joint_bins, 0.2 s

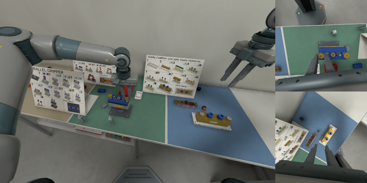R joints 100 70 -76 110 -78 111 120, 499 -441 306, 0 0 -100, -97 -23 0, 34. L joints 103 25 -104 113 -83 78 80, 525 66 156, 0 0 -100, 9 100 0, 24. Torso joints 729. Base. Head 0 46. Camera 136 -2 613, 69 0 -72, 0 -100 0

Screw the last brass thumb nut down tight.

128 128 128 128 128 128 128 69 124 129 133 129 126 132 44 36 128 128 128 128 128 128
